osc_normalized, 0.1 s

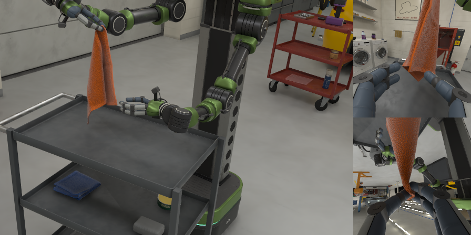R 697 -110 1258, -52 67 -53, -78 -62 0, 0, tips 0 -8 145, 12 3 147, -12 4 148. L 699 32 1002, 33 -94 -3, -94 -33 0, 44, tips 0 31 145, 12 -30 147, -12 -30 147. Camera 1776 926 1637, -76 -47 -44, -56 82 8

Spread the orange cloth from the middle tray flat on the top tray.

[0.002, -0.001, -0.001, 0.000, 0.000, 0.000, 1.00, 0.000, 0.000, 0.000, 0.000, 0.000, 0.000, 0.000, 0.000, 0.000, 0.009, -0.047, -0.001, 0.000, 0.000, 0.000, 0.31, 0.000, 0.000, 0.000, 0.000, 0.000, 0.000, 0.000, 0.000, 0.000]
